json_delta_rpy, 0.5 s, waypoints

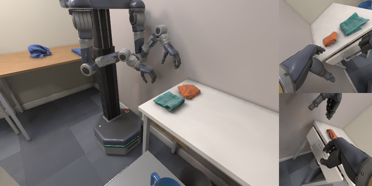R 396 40 899, 19 15 -97, 74 62 25, 27, tips 15 26 124, 21 67 126, 4 68 125, -12 68 122, -28 70 109. L 426 203 982, 0 0 -100, -100 0 0, 96, tips 15 12 123, 21 -105 124, 4 -106 125, -13 -107 122, -28 -104 102. Base. Camera 942 -556 1313, -62 57 -54, 67 74 1

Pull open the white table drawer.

{"right": {"position": {"x": 20.7, "y": 24.8, "z": -74.3}, "rotation": {"roll": 8.2, "pitch": -10.9, "yaw": -30.0}, "grip": 0.29, "thumb": {"thumb_x": 0.1, "thumb_y": -0.3, "thumb_z": 0.1}, "index": {"index_x": 0.0, "index_y": -0.2, "index_z": 0.0}, "middle": {"middle_x": 0.0, "middle_y": -0.6, "middle_z": 0.0}, "ring": {"ring_x": 0.0, "ring_y": 0.6, "ring_z": 0.1}, "little": {"little_x": 0.5, "little_y": 0.7, "little_z": 0.0}}, "left": {"position": {"x": -0.1, "y": 0.3, "z": 0.0}, "thumb": {"thumb_x": 0.3, "thumb_y": -0.3, "thumb_z": -0.1}, "index": {"index_x": -0.1, "index_y": -0.4, "index_z": -0.4}, "middle": {"middle_x": 0.1, "middle_y": 0.2, "middle_z": -0.8}, "ring": {"ring_x": 0.1, "ring_y": -0.2, "ring_z": -0.1}, "little": {"little_x": 0.2, "little_y": 0.1, "little_z": -0.2}}}
